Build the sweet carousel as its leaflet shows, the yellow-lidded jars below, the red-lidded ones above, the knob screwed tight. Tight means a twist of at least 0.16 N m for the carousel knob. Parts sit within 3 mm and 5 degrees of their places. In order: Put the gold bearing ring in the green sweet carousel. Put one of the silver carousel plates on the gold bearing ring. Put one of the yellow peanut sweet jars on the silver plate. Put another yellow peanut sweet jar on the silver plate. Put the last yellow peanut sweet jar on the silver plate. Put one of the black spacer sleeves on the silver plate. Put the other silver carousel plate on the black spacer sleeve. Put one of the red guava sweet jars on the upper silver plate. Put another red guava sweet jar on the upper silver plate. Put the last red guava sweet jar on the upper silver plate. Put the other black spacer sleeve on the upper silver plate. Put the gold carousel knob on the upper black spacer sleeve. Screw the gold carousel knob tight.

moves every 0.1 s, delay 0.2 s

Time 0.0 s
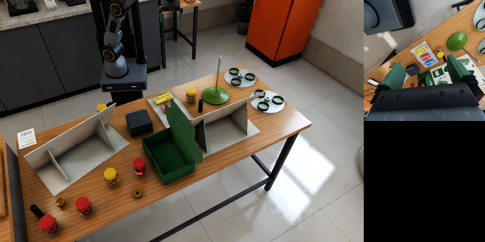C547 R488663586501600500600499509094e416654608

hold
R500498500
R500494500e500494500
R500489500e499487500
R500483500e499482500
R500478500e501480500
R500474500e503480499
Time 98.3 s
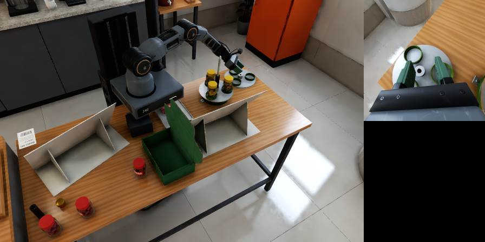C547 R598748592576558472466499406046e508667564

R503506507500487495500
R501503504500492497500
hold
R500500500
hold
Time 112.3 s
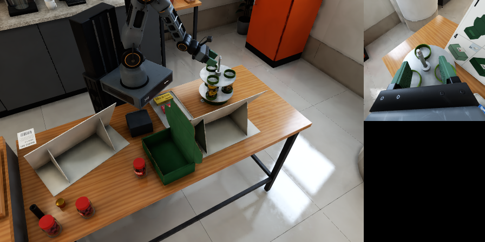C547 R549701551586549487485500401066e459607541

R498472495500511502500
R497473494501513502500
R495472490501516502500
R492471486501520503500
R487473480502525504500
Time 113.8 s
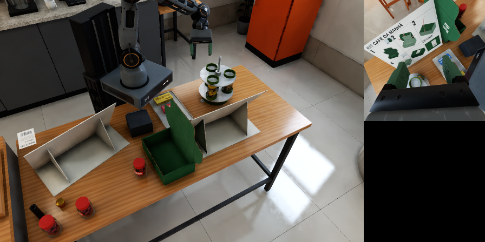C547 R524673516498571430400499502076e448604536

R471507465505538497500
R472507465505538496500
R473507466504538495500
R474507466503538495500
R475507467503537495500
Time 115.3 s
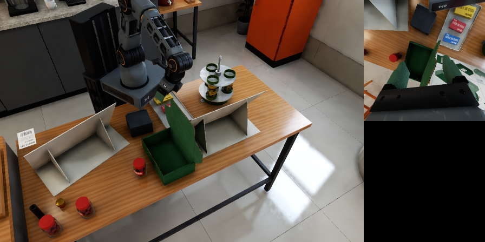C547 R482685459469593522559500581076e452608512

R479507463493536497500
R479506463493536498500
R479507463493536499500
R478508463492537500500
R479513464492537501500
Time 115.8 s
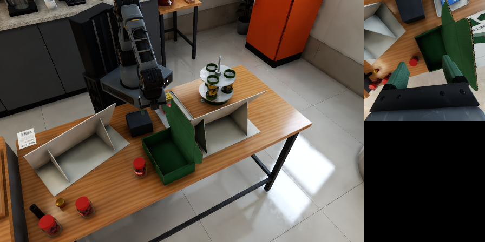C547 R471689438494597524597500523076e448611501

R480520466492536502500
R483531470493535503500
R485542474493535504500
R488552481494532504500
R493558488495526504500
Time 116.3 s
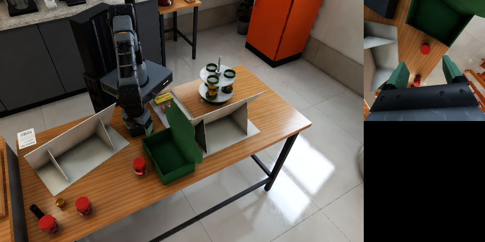C547 R460696420505599512592500460076e444617491

R497558494496521503500
R499557498497517503500
R500548501498513503500
R501534501499509502500
R501519501499505501500
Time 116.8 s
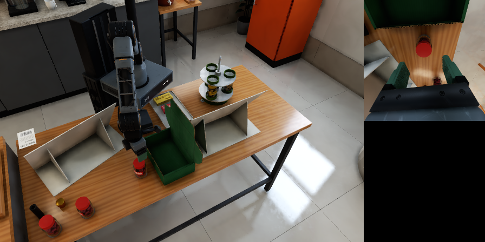C547 R455729412501600501556500417076e445627478

R501507501
hold
hold
hold
hold
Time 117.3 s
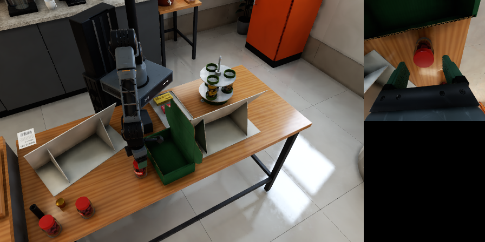C547 R455739412499600500547500412076e446632474

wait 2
R499507500
R498513500
R498517500
R499517500
R499514501
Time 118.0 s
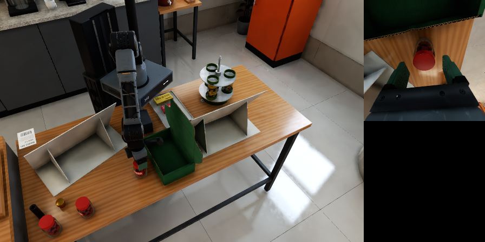C547 R455743412499600500548500412076e446633473

R499509500
R500505500
hold
hold
R500499500500500500460
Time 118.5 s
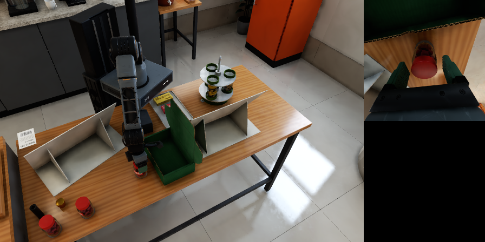C547 R454749412499600500548500412076e446637470

R500500500500500500460
R500500500500500500460
hold
R500500500500500500460
R500500500500500500460
R500500500500500500460
R500500500500500500490
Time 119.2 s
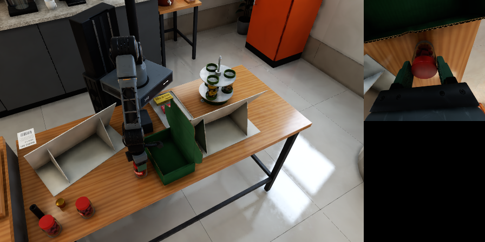C547 R454749412499600500548500412054e446637470

R500500500500500500490
R500500500500500500490
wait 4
R500489500
R500475500
R500459500500499500500
R500448500
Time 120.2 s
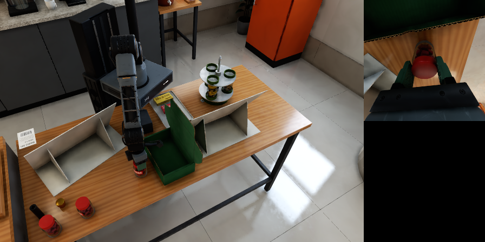C547 R454745412499600500548500412051e446636471

R500441500500499500500
R500439500500498500500
R500439500
R500440499500499500500
R500439499500498500500
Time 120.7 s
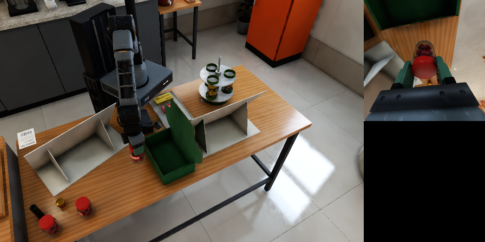C547 R454715412500600500550500414051e444622483

R501439500501498500500
R504439503501498500500
R509441507500498500500
R518446515500497500500
R527454523500496500500
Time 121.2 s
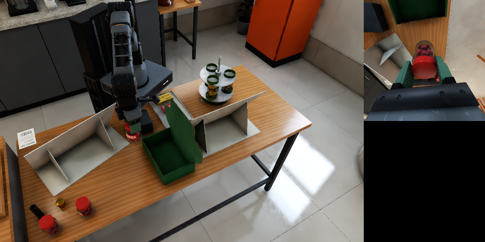C547 R455681413500600500553500415051e443614494

R535466530500496500500
R541479536500496500500
R544491539500495500500
R545500540500495500500
R545504540500496499500
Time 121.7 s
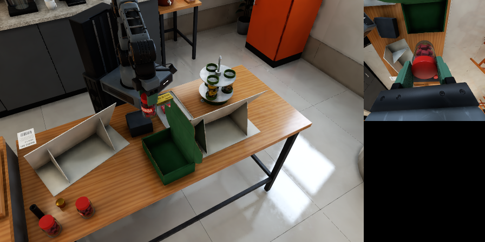C547 R471663427499600500559500419051e445608508

R546505540501496499500
R546506541501496500500
R545506541500496500500
R544507542500496499500
R543508542500496499500
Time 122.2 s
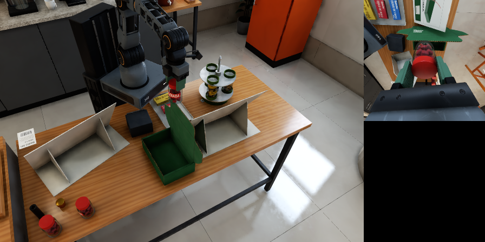C547 R498665452499600500566500425051e447606519

R542509543500496500500
R541510544501496500500
R540511546501495499500
R539511546500496499500
R537512547500496500500
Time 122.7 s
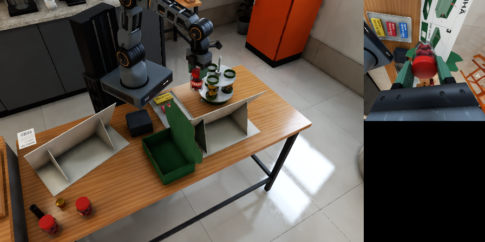C547 R519669474499600500571500430051e451606523

R536514547500496500500
R536514548500496499500
R535514549501496499500
R534515549501496500500
R535515548500496500500
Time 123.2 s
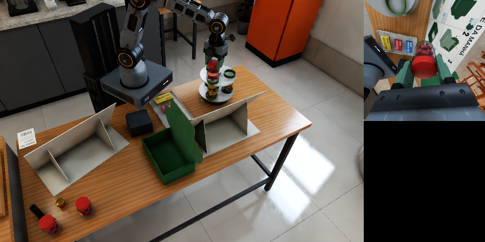C547 R541676503500600499577500436051e460607526

R535515549500495499500
R535516549501495499500
R534517548501496499500
R533519548500496500500
R529523547500496500500
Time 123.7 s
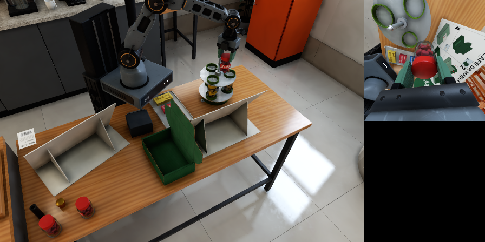C547 R559684530499600500582500443051e475614532

R524527542500497499500
R514526528
R505521515501499499500
R501512506
hold
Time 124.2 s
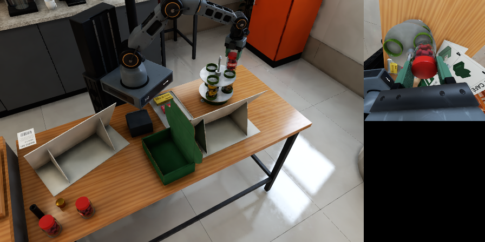C547 R571696550500600499585500447051e490624540

hold
hold
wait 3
R500506500499500501500
R500512501
R500513501
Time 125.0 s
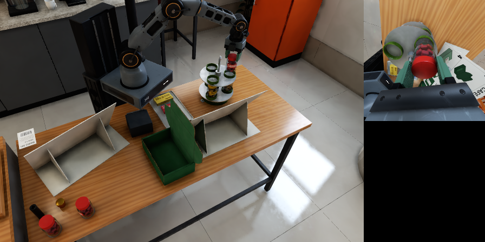C547 R571700552500600500585500448051e490625541

R499511500
R499510499
R500509500
R500505500
hold
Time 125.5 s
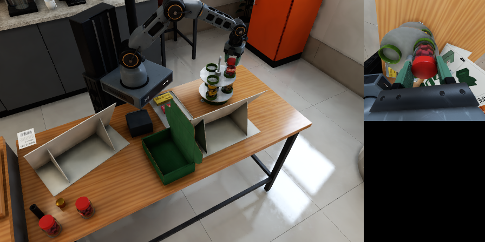C547 R571707552499600499585500448051e492627541

hold
R500500500500500500511
hold
hold
hold
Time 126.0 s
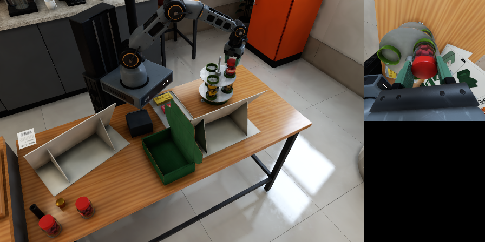C547 R571708552499600499585500448051e493627541

hold
hold
R499494499500500500514
R500483500
R501473497
R502467493501501499500
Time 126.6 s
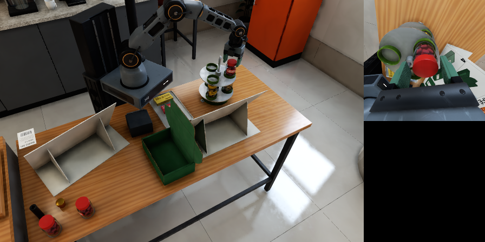C547 R571707552499600499585500448071e493627541

R500466480501504499500
R495467462500507500500
R492470450500508501500
R489475446500508501500
R490481454500507500500
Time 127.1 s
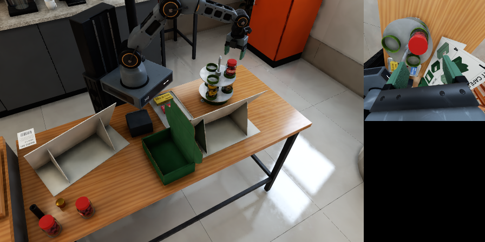C547 R571691545500600500583500444076e488622537

R492488467500505500500
R495493480499503500500
hold
R500500499
hold
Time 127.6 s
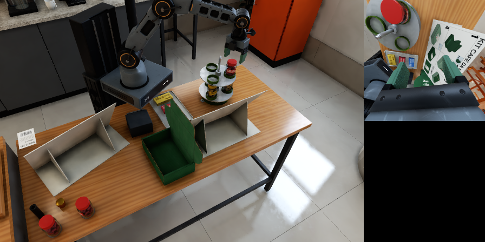C547 R566680521500600500575500434076e483618529

hold
B498500499
B491500499
B481500498
B471500499
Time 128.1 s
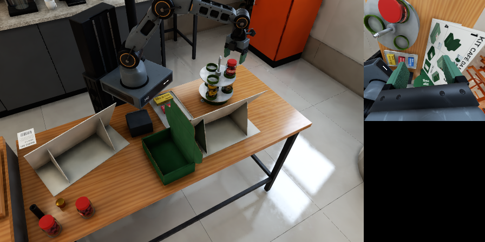C547 R566680520500600500575500434076e482618529

B462500500
B454500499
B447500497
B442500496
B438500494
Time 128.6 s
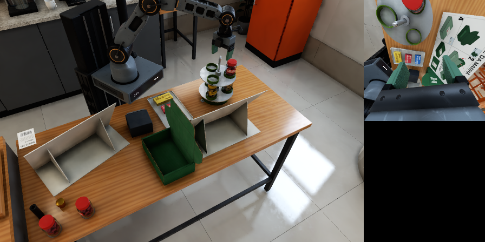C547 R549680529500600500574500432076e468618538

B435500493
B433500493
B433500493
B435500492
B439500492
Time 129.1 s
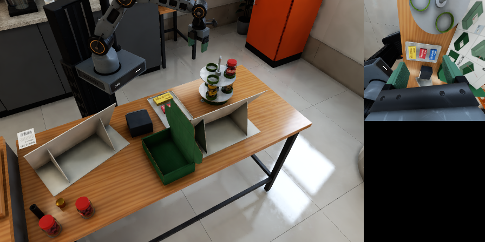C547 R519680547500600500572500431076e439618557

B443500493
B450500494
B457500495
B465500496
B474500496
